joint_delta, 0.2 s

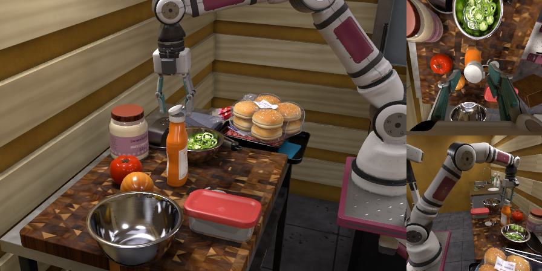R joints -7 33 25 72 -13 82 -68, 809 209 255, -7 -2 -100, -98 -17 7, 57. Torso joints 404. Camera 391 1212 691, 29 -85 -43, -94 -33 2

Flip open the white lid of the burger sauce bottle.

R514440502593493386511500
